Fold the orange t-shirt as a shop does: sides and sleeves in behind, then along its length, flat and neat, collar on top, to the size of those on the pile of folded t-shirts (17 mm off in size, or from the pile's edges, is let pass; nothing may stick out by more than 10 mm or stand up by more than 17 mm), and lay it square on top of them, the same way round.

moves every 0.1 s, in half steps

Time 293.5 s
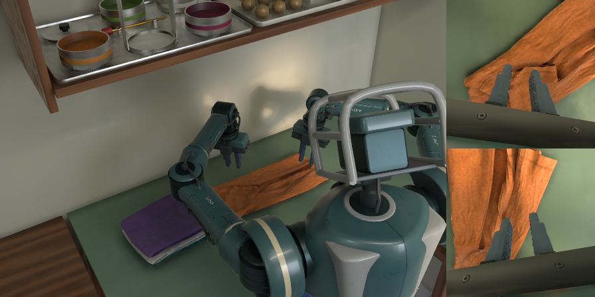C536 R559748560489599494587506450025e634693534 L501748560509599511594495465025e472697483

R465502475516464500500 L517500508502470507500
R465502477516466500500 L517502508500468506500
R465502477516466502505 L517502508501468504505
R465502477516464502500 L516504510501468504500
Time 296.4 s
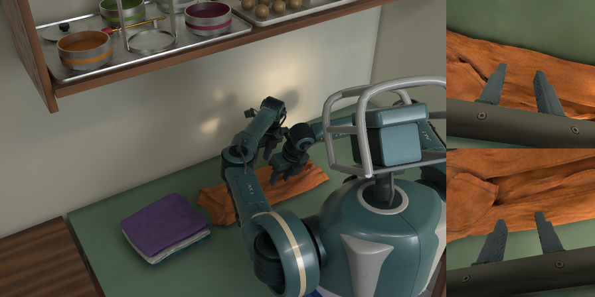C536 R537753545475594524587511548039e625694540 L523753572482598510586511549038e504696498

B505466500
B505464500
B506463500
B506462500
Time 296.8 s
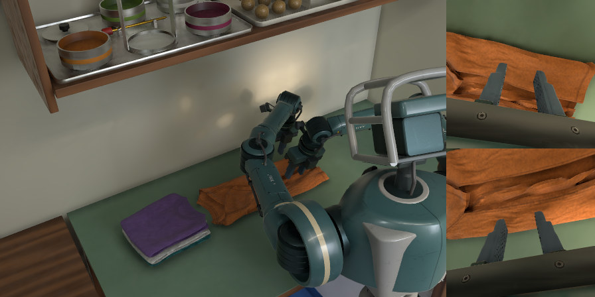C536 R550753553475594524587511548039e638694548 L536753580482598510586511549038e518696505

B505463500
B505463500
B505465500
B505467500
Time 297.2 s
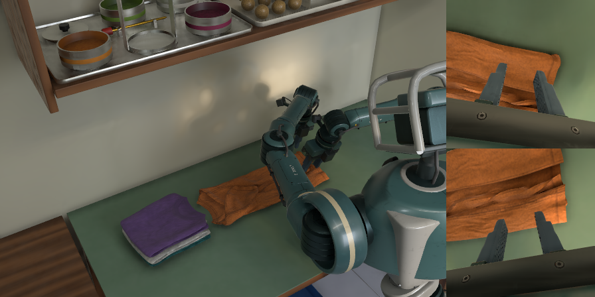C536 R564753561475594524587511548039e652694556 L550753588482598510586511549038e531696513

B504470500
B504474500
B503478500
B502483500
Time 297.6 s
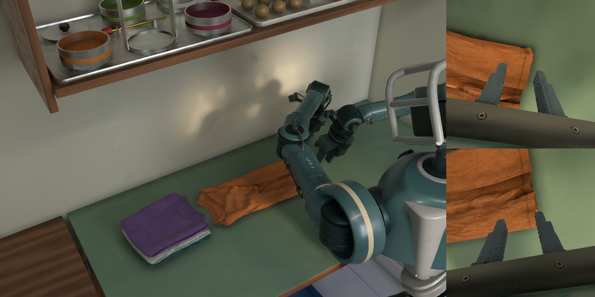C536 R574753566475594523587511548039e662694561 L560753593482598510586511549038e542696518

B502488500
B501494500
hold
hold
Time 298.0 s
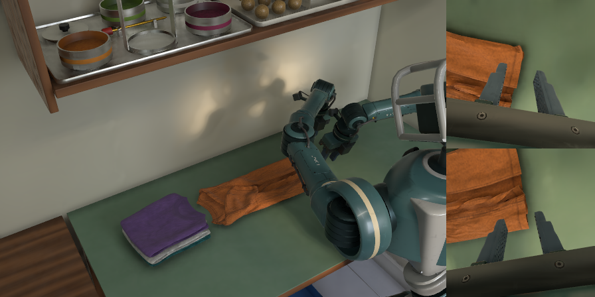C536 R577754568475594523587511548039e665694563 L563754595482598510586511549038e544696520

hold
hold
R500504500 L500504500
R500508500 L498508500
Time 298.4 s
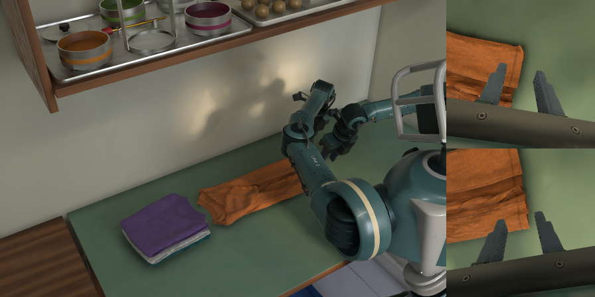C536 R577754568475594524587511548039e665694563 L563754595482598510586511549038e544696520

R500514500 L499514498
R500520498 L497520497
R500526498 L497526497
R500528498 L497530497
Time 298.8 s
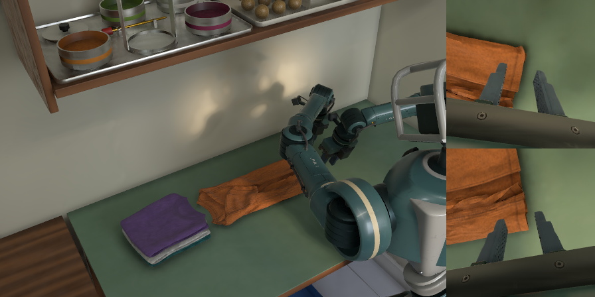C536 R577758568475594524587511548039e665696563 L562758594482598510586511549038e543698520

R502530500 L499530498
R500528498 L500528498
R500526498 L500528498
R500524498 L500524500500500498500
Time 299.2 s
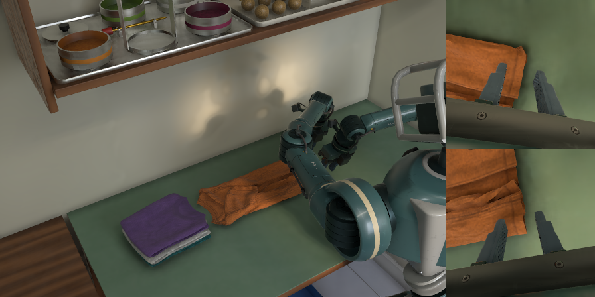C536 R577764567475594524587511548039e664699563 L562765594482598510586511549038e543702520

R500518500 L500516500
R500510500 L500510500
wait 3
L500500500
R500500500 L500502500
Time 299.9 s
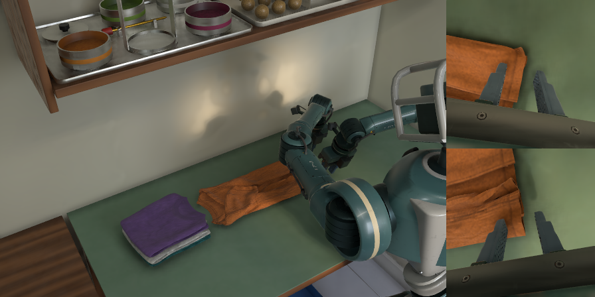C536 R577766567475594524587511548039e664700563 L562766594483598510586510549038e543703519

R500504502 L500506500
R497510503 L498510501
R497512503 L498512501
R498512501 L498512501
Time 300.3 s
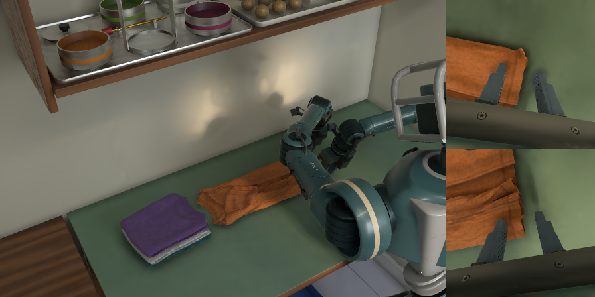C536 R577768568475594524587511548039e664701563 L562768594483598510586510549038e543704520

R498508501 L500510502
R498506501 L500508502
R498504501 L498506501
R500506502 L498506500
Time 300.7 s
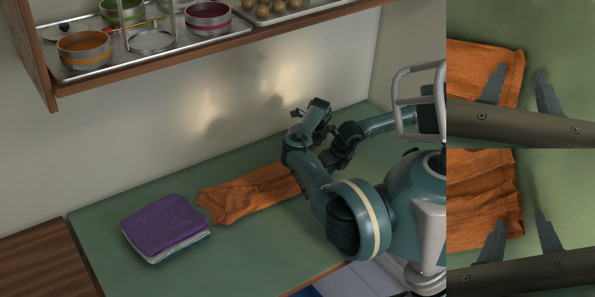C536 R576769568475594524587511548039e663702563 L562770594483598510587510549038e544705520

L498508500
hold
hold
R498506501500498500496 L498508500500500502496
L496508499
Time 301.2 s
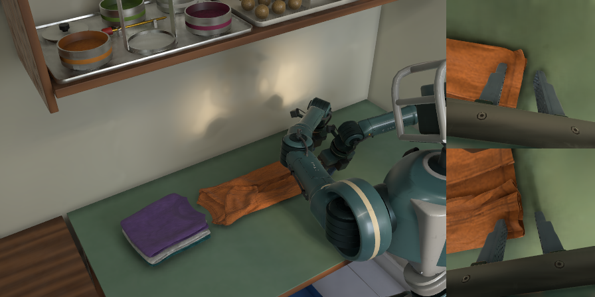C536 R576769568475594524587510549039e663702563 L562770594483598511586510549038e544705520

R496504499498500501492 L494506499498500501492
R492504498497500503500 L490506498497500503500
R493504496497500505495 L492506498497500503496
R493504496497500505500 L491506496497500505500
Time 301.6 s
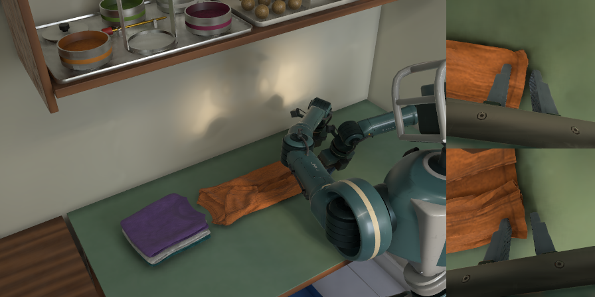C536 R576769568474594523587512548027e663702563 L561770594481598510586512549026e544705520

R493504496497500505495 L491506496497500505495
R491504496496498507500 L491508496497500505500
R491504496496498507494 L492506498497500505494
R491504496496500507500 L491506496496500507500
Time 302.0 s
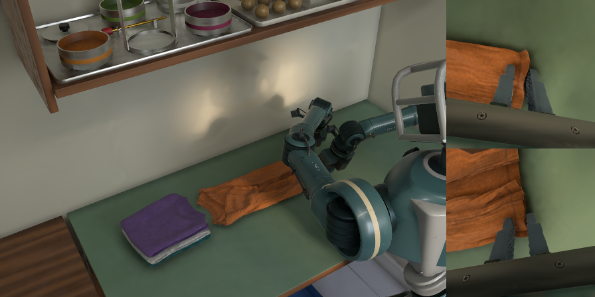C536 R575769567471593521586516549017e664703563 L560770593478597508586516549016e546705520

R491504496496500507495 L491506496496500509496
R493504496494500509500 L491506496493500511500
R494504499493500511497 L490506498493500511496
R492504498493500513500 L490506498493500511500
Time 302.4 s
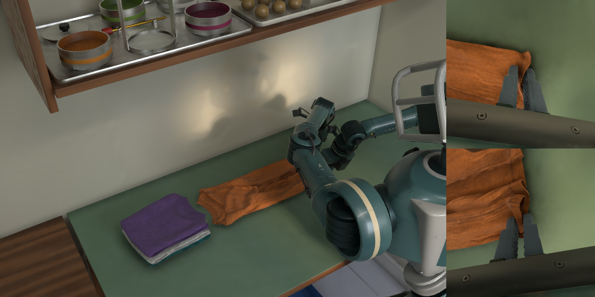C536 R574769567466592518585522547009e666705563 L559769593472596504585523548009e550705521

R492502498495498511497 L490506498496500509497
R492502498 L491506496497500505500
R496502499 L495506497
hold
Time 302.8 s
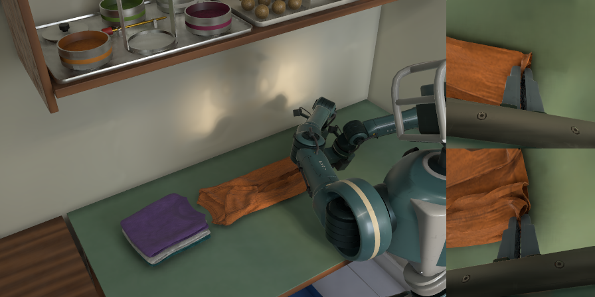C536 R573769566461591515583528548004e668706563 L558769592468595502584527547003e552705521

R498504500
R498504501
hold
hold
hold
hold
R498504501
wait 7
L496508499
hold
L497506497
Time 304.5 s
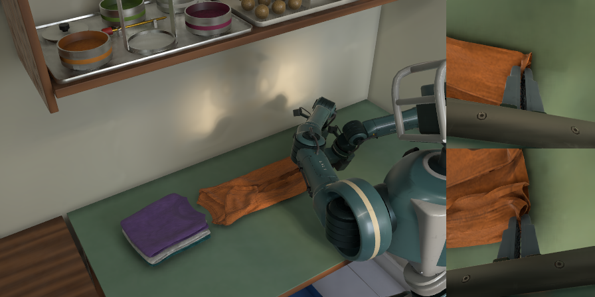C536 R573769566461591515584527548004e668706563 L558769592468595503584527547003e552705521

hold
hold
L496508499
hold
L496506499
R498506501
hold
R498504501
hold
hold
hold
hold
hold
L496508499
hold
hold
L496506499
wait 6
L496508499
hold
hold
R498506501 L496506499
hold
hold
R500504500
hold
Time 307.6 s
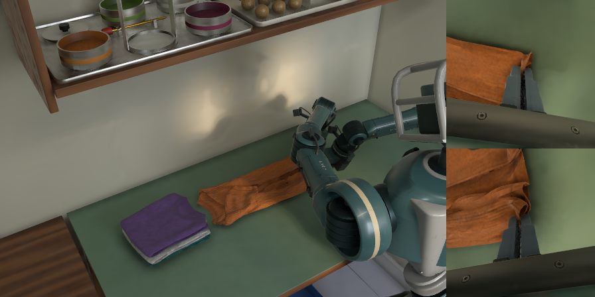C536 R573769566461591516583527548004e668706563 L558769592468595502584527547003e552705521

L496508499
R498506501
L497506497
hold
R498504501
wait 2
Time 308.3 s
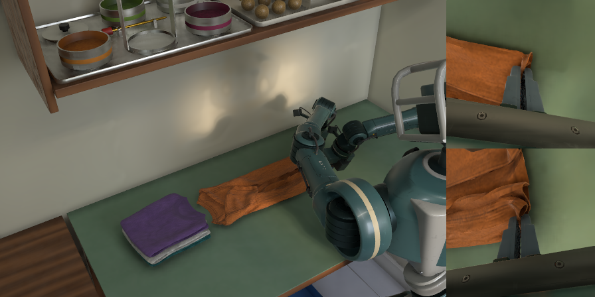C536 R573769566461591515584527548004e668706563 L558769592468595503584527547003e551705521

R500504502 L498506500
R501502502 L500504500
R505498505500502498500 L503502503500498498500
R509494506501502496500 L507498504
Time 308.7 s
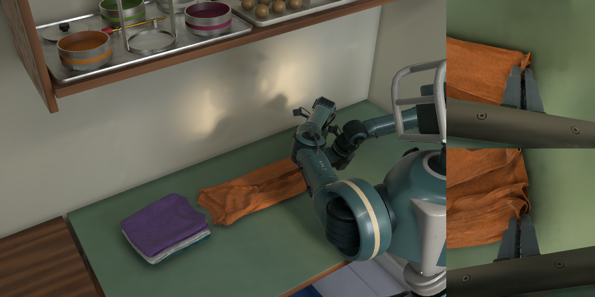C536 R573769566462591516584527547004e668706563 L558769593469595503584526548003e552705521

R514492510503500495500 L513492507501500496500
R518488511503500495500 L517488508501502494500
R518482511503500495500 L520482511504500493500
R520478511504500493495 L520478511504500493500
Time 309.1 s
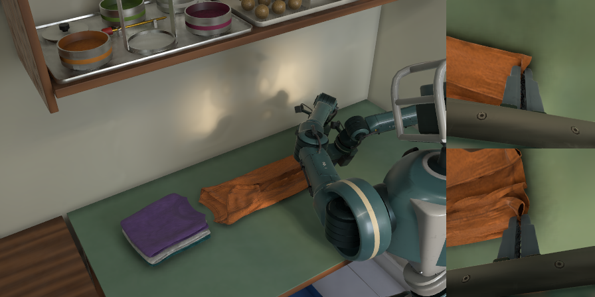C536 R577766569466592518585522548004e669703563 L562766595473596504585522548003e554704521

R522476512504500491500 L524476512504500493500
R524476512504500491500 L523478514504500493500
R521476514504500493500 L521476514504500493500
R520476511504500493500 L518474511504500493500
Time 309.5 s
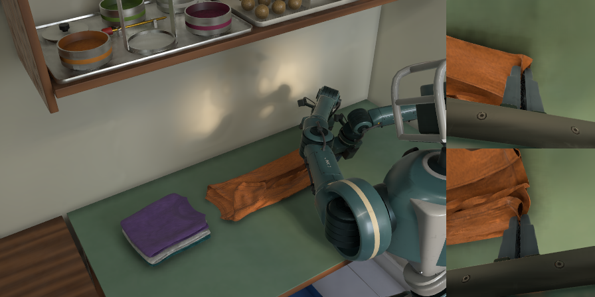C536 R581761571471593521586516548003e671699563 L566761597478597507586516548003e558701522

R515474508504500491500 L515472508506500491500
R511472505504500491500 L511472507506500491500
R507470504504500491500 L507472506504500493500
R507470504504500493500 L507470506504500493500
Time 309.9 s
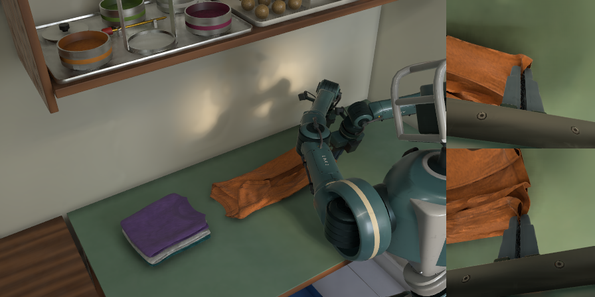C536 R584754573477594524587509549003e671695563 L568755599483598511587510549003e555698522

R505468503504502493500 L505468503504498493500
R503470503504502493500 L503470503504500493500
R503470503504500493500 L503470503502500492500
R503476503504500493500 L502474500502500492500
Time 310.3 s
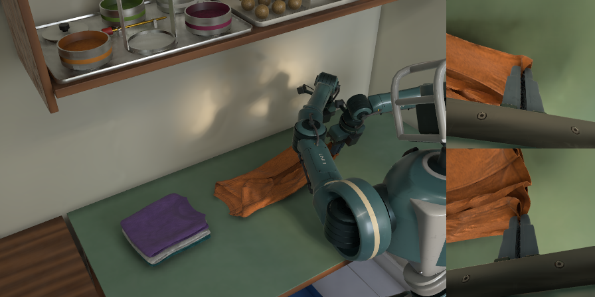C536 R584748573482595527587503549003e670690563 L569748600489598513587503550003e552695521

R502480500503500495500 L502480500
R500484500501500496500 L500484500503500497500
R500488500500500498500 L502488500
R500494502500500498500 L500494500
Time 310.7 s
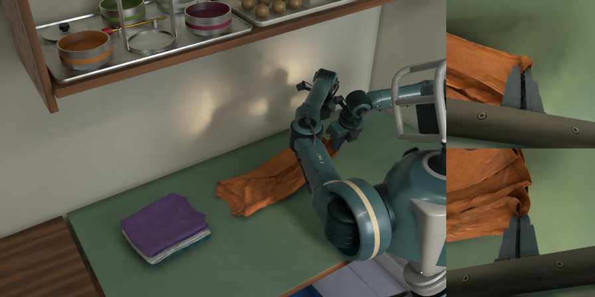C536 R584745573484595528587501549003e668688562 L569745600491598515587501550003e550693521

R500498500 L502498500
hold
L500500500
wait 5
B500503500
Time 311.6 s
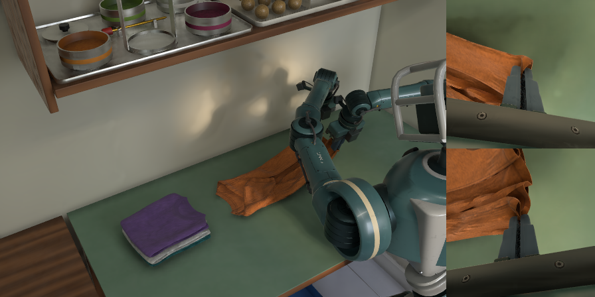C536 R584745573484595528587500549003e668688562 L569745600491598515587501550003e550693521

B499507500
B498513500
B497517500
B496522500
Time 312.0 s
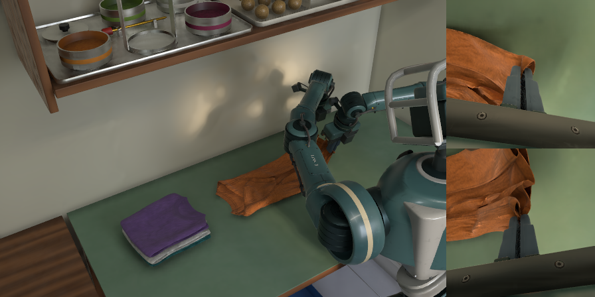C536 R579745570484595528587500549003e664688560 L564745597491598515587501550003e546693518

B496526501
B496530501
B495533501
B494535500
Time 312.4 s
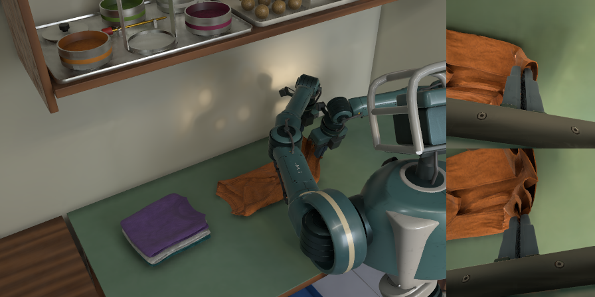C536 R568745564484595528587500549003e653688554 L553745590491598515587501550003e535693512

B494537500
B494537500
B495538501
B495537501
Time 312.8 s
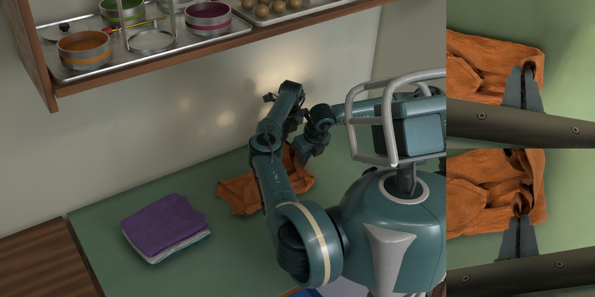C536 R554745556484595528587500549003e639688546 L538745582490598515587501550003e521693504

B494537500
B494534500
B495531500
B496528501
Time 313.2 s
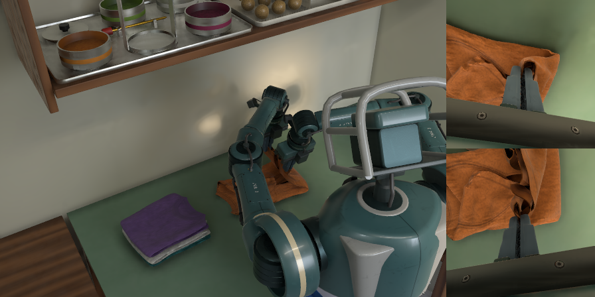C536 R541745548484595528587500549003e626688539 L526745575491598515587501550003e508693497

B496525501
B497521500
B498516500
B499510500
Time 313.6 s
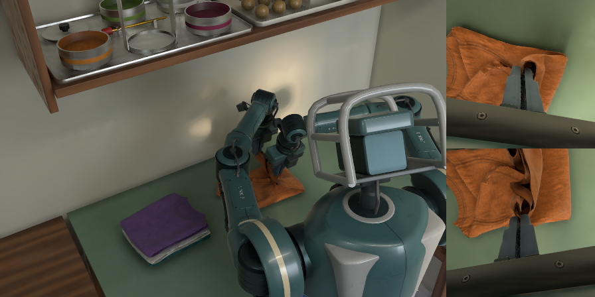C536 R534745544484595528587500549003e618688534 L519745571491598515587501550003e500693492

B499505500
hold
hold
hold
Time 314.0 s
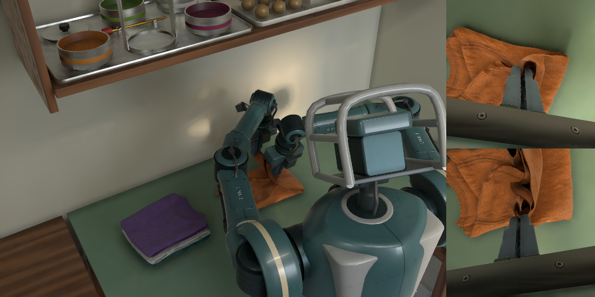C536 R533745544484595528587500549003e617688533 L518745570491598515587501550003e499693491

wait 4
R498500500 L498500500
R497502497500500498500 L497500497500500498500
R491502496503500497500 L491502496501500496500
R487504493503500495500 L487504495503500495500
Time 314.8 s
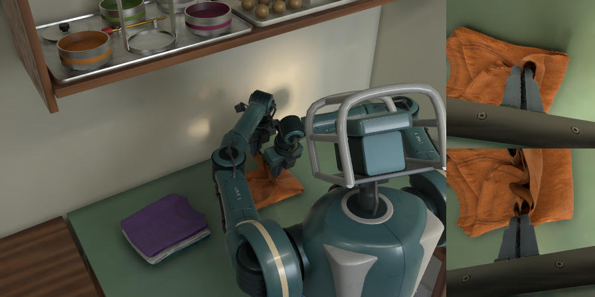C536 R532745543485595528587499549003e615688533 L517745570492599515587500550003e497693491

R482506491503500495500 L482506491503500495500
R480508491504500493500 L478508488504500493500
R474510487504500491500 L474510487504500491500
R471512485507500489500 L470512486505500489500
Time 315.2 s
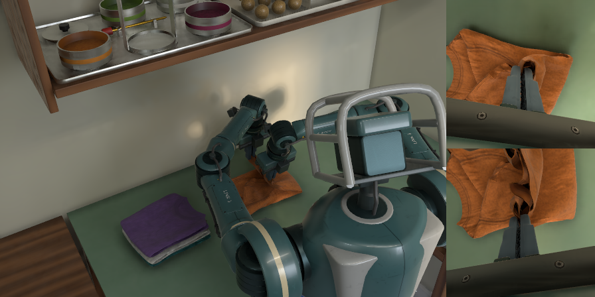C536 R528747541490595531587493549003e608687533 L513747568497598518586494550003e486694488

R471514485507500489500 L471514485505500489500
R471516485507500489500 L471516485505502489500
R470516486505500489500 L470516486505502489500
R472518487505500489500 L470516486507500487500
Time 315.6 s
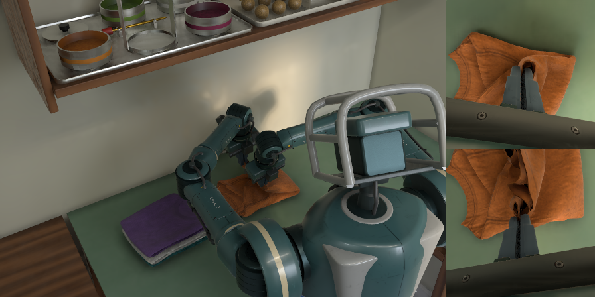C536 R522750538497593536586484549003e597688531 L507750564505597522586485549003e474697483

R473520485507500489500 L472518487507500489500
R473520485507500489500 L472520487505500489500
R472522487507500489500 L474522487505500489500
R474524487507500489500 L474524487505500489500
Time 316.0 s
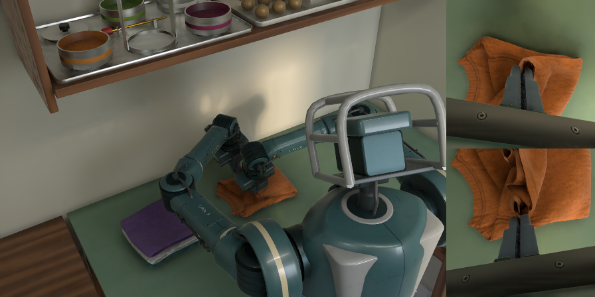C536 R516754535505592540584475548002e586689527 L501754561512596527584476548003e465702477

R476524488507500489500 L476524488507502489500
R478524488504500491500 L478524490507502489500
R482524491504500491500 L482522491505500489500
R485520492504500493500 L485520494504500491500
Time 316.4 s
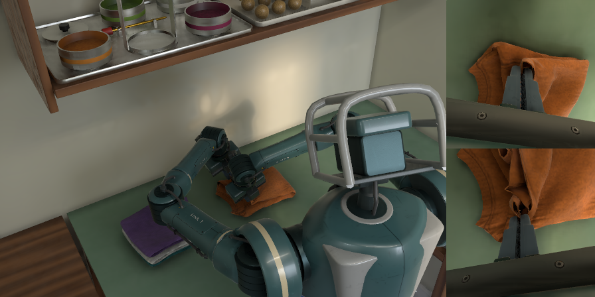C536 R512759532511589544582467546002e577692523 L496759559520593531582467546003e459706472

R489518495504500493500 L491518496504500493500
R493514496503500495500 L493514496
R494510499 L495510497501500496500
R496506499500500498500 L496506499
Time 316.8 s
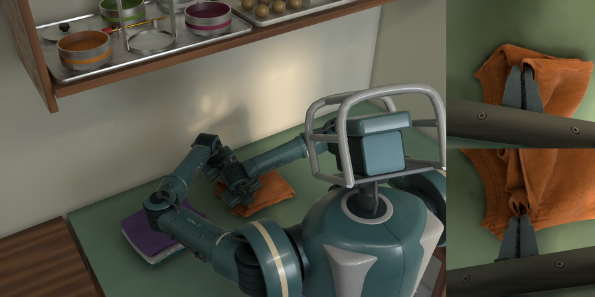C536 R510762532514588546581463545002e573694520 L495762558523591533581463545003e457709469

L498504500
hold
hold
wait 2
R499502498500500500510 L498502500500500500506
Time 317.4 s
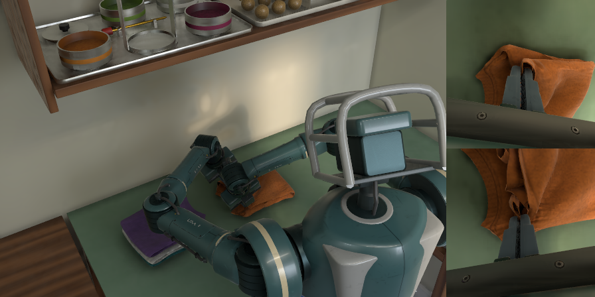C536 R510763532515588546581463545002e572694520 L494763558524591533581462546003e457709469

R495504497 L495504497500500500510
R493506496 L493504496
R495504497 L495502497
R493502496 L495502497
